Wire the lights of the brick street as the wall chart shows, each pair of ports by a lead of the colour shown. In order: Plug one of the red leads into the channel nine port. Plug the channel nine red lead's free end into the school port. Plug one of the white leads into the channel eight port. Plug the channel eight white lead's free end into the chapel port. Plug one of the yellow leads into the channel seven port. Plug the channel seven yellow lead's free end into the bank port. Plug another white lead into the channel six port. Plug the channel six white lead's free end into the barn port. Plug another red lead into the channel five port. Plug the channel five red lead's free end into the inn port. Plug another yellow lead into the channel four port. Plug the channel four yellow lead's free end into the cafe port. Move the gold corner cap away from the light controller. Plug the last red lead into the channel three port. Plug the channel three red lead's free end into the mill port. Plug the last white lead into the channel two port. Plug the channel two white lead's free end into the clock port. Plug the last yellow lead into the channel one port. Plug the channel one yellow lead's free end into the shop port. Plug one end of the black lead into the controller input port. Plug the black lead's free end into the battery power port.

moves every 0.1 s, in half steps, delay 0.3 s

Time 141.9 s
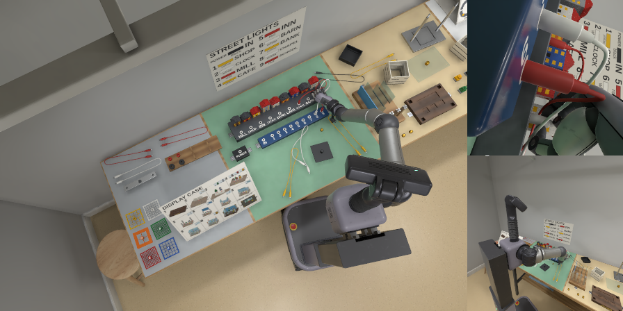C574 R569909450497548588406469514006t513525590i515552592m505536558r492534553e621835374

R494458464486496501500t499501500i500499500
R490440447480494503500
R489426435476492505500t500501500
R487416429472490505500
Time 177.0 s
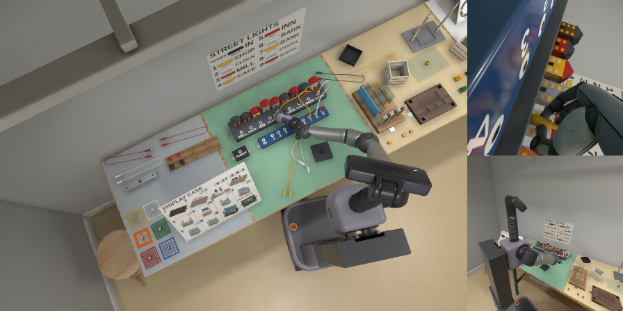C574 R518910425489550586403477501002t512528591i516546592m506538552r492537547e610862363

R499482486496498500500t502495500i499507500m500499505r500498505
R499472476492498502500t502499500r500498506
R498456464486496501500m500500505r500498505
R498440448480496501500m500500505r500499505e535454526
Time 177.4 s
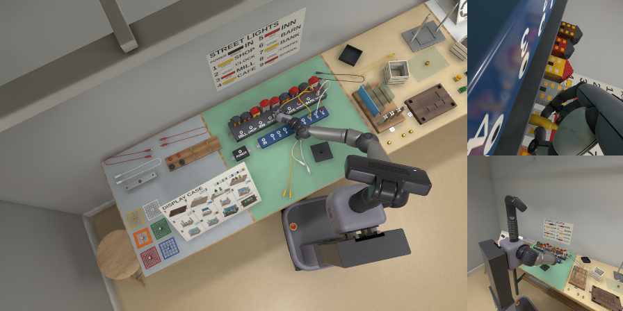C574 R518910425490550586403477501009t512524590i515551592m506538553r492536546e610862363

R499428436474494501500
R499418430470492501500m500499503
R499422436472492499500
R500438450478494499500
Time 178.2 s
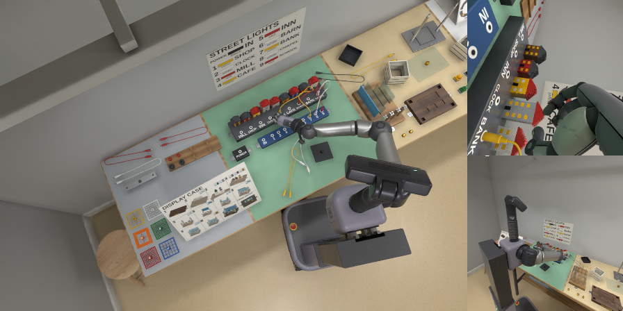C574 R518892409484567573403477501011t514523590i515556592m506536562r492534555e619846371

hold
hold
R498498498e494488504
Re490462510
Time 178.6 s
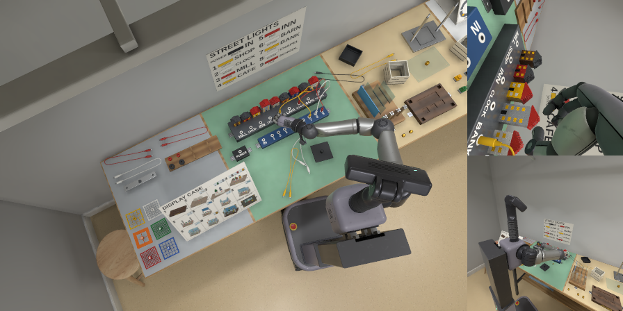C574 R518889407484569570403477501011t514523590i515556592m506536562r492534555e620843372

Re475432515
Re467412514
Re459406510
hold
R500498500
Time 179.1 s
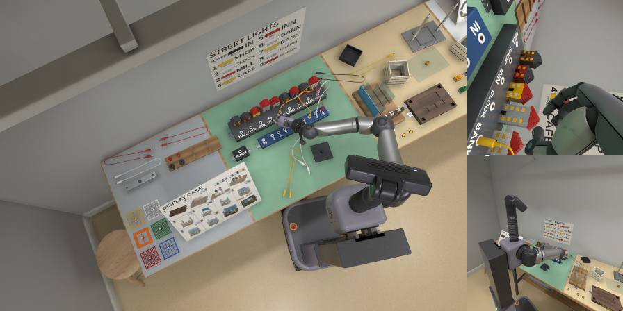C574 R518889407484569570403477501011t514523590i515556592m506536562r492534555e618838373

Re432400489
Re415386482
Re409390474
hold
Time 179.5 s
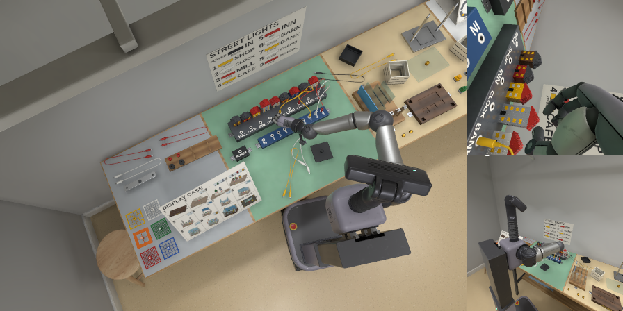C574 R518889407484569570403477501011t514523590i515556592m506536562r492534555e613827374

Re469466487
hold
hold
hold
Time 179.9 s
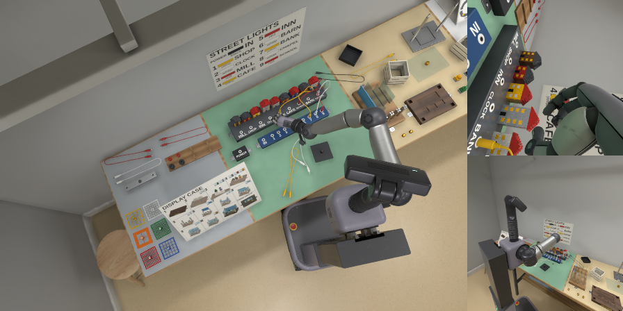C574 R517889407484569570403477500011t514523590i515556592m506536562r492534555e601811371

hold
R502502492494500500500
R509504486486498497500
R517512475474496497500
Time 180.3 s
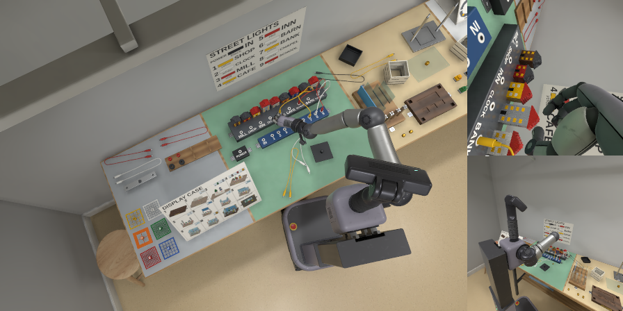C574 R518889407484569570403477501011t514523590i515556592m506536562r492534555e599809371

R526518463462494494500
R534524452448492494500
R539528446440492493500
R543530440436492493500
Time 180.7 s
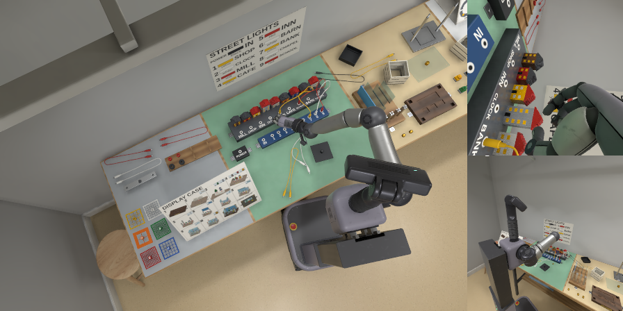C574 R519890406484574566402478502011t514523590i515556592m506536562r492534555e600808371

R543532440434492493500
R543532438434492493500
R543534438434494493500
R543534440432496493500
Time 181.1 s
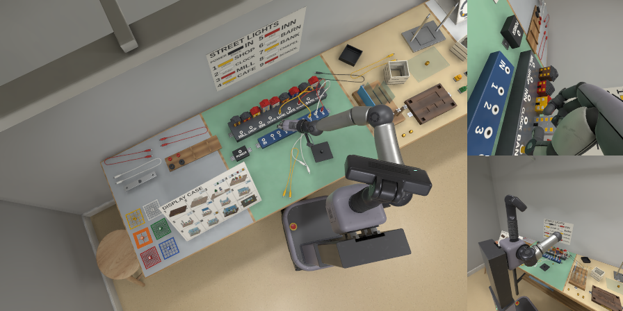C574 R525895397485591539402482503011t514523590i515556592m506536562r492534555e607807372

R545534440432496493500
R543534440434496495500
R543534438434498495500
R543534436434500495500
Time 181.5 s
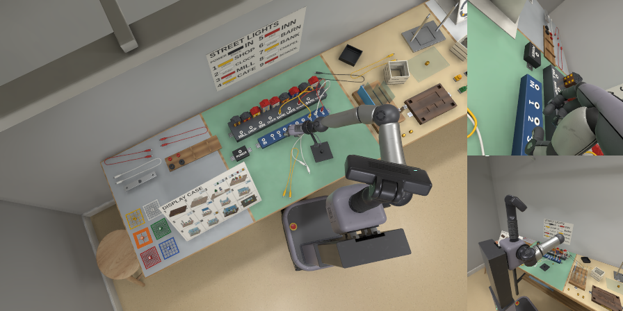C574 R533901386489599502401489505011t514523590i515556592m506536562r492534555e613809373

R545536436434500495500
R547538434440500495500e516550503
R549538432450500498500e518550503
R545536436464502498500
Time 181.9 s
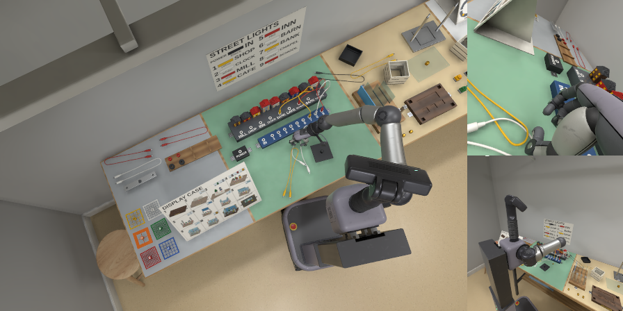C574 R539906376492595470400494507011t514523590i515556592m506536562r492534555e617816374

R539530442476502499500
R528522457
R517514471
R509506484
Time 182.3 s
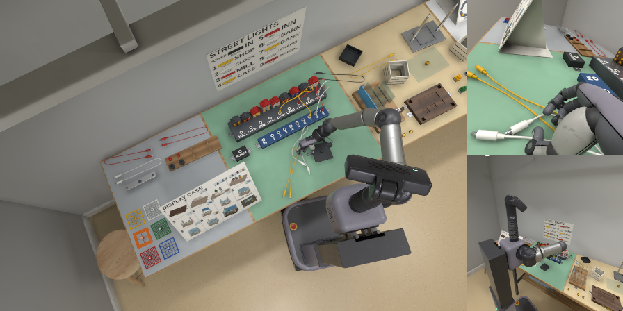C574 R548913363494579439400499509011t514523590i515556592m506536562r492534555e620824374

hold
hold
hold
hold
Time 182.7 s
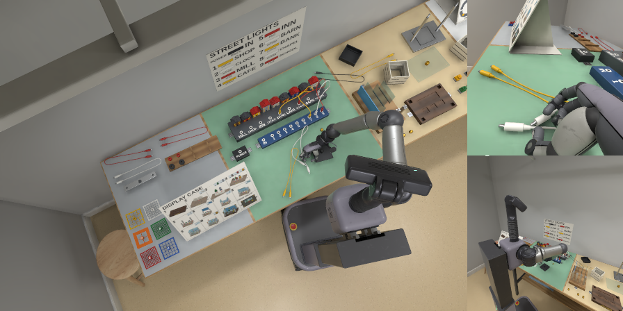C574 R552916358494575435400500509011t514523590i515556592m506536562r492534555e623827374

R498504490
R497510480
R496520466500498500500
R494528458
R496534460
R495534468
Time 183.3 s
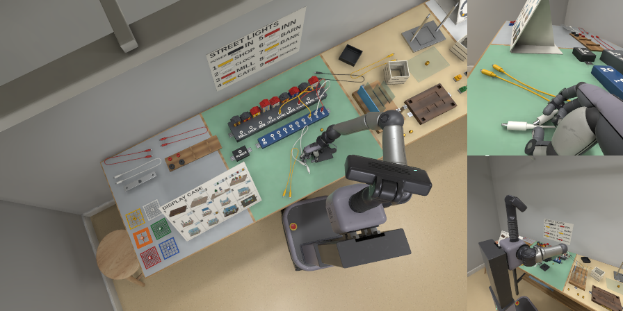C574 R552917356494575435400500509011t514523590i515556592m506536562r492534555e623828374

R497528480
R499520488
Rt501505500i501495500
hold
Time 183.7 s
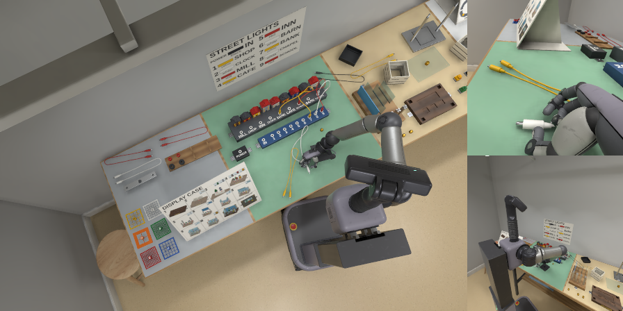C574 R552922350494575434400500508011t514523590i515556592m506536562r492534555e623832374

Ri500495500m500500501
Ri500495500
Ri500495500
Rt500501500i501495500
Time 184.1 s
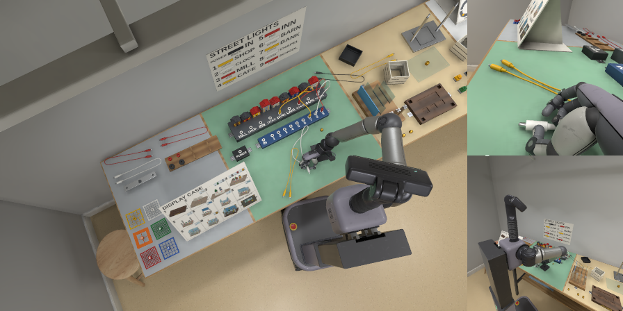C574 R551922349493576436400498508006t514526590i515553592m505536561r492533555e623833374

Rt500502500i501495499
Rt501507497i502492495m501500500r500501500
Rt502516492i503484489m501500498r500500498
Rt503522486i504479483
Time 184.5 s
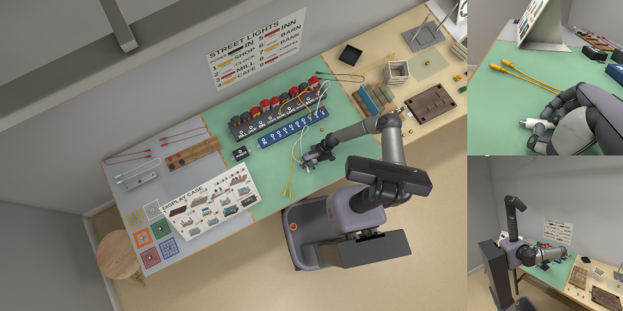C574 R551922349493576436400498509002t515528590i515548592m505536561r492533555e623833374

R504512494i504480484m500500497r500500498
R504504496r500500498
R504488496r500500498
R502468496t504522485m501500497r500500498
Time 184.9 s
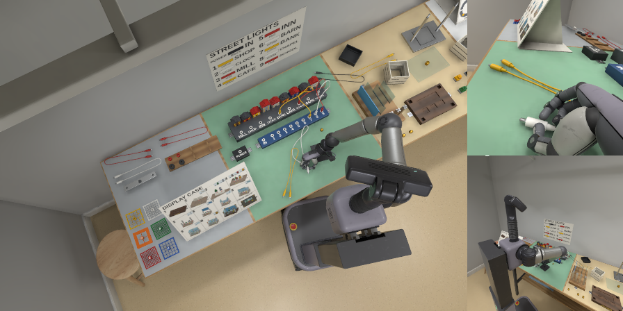C574 R551922349493576436400498508002t515528591i516547592m505537560r492534553e623833374

R500454496
R500454498t503520486i503484489m500500498r500500498
R498468498t501512493i501492497m500500498r500500498
R498482500t501512494i502489494m500500498r500500498
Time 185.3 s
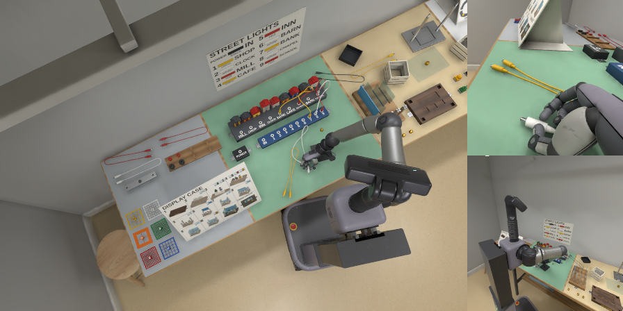C574 R552921349494576435400500508002t514527592i516545591m505537557r492534551e623831374

Rt502515492i502487492m500500498r500501498
Rt503518488i503485488m500501498
Rt504520487i504484487
Rr500501499
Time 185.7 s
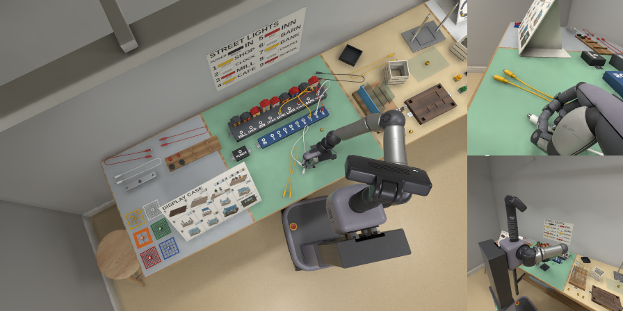C574 R552915349494576435400500509000t514534589i517540589m506537554r492534549e624826374

Rt504516489i503487489m500500498
Rt504508495i502494495m500501498r500501498
Rt504499501i500503502
Rt504496503i500506504m500500501r499501500
